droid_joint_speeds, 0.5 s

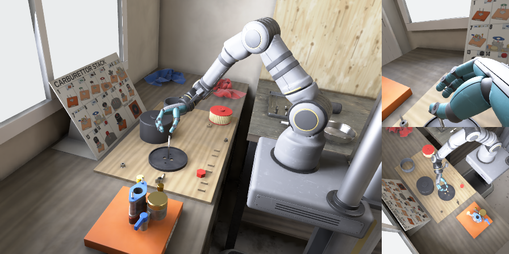R joints 16 40 -10 107 -97 -71 103, 481 17 956, -18 81 -56, 97 24 2, 18, tips 13 24 105, 20 55 105, 5 55 105. Torso joints 585. Base. Camera 209 779 1430, 21 -84 -49, -95 -29 9

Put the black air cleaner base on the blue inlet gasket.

[0.00, 0.01, 0.00, -0.01, -0.02, -0.02, 0.01, 0.77, 0.000, 0.000, 0.000, 0.000, 0.000, 0.000, 0.000, 0.000, 0.000, 0.000, 0.000, 0.000, 0.000]
